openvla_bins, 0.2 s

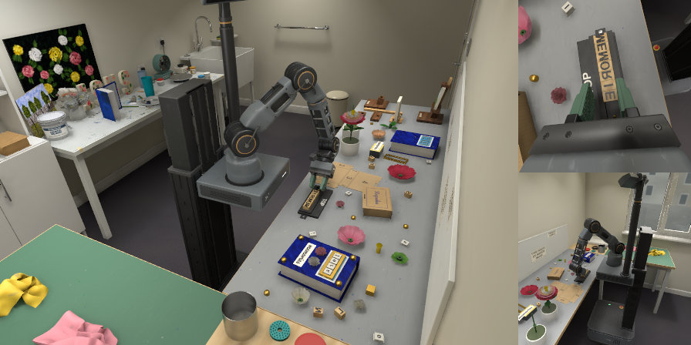R 242 57 1434, -30 94 -16, -87 -20 46, 36. Base. Camera 1677, -5 -85 -53

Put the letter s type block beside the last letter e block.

149 117 121 139 172 122 98 128 128 128
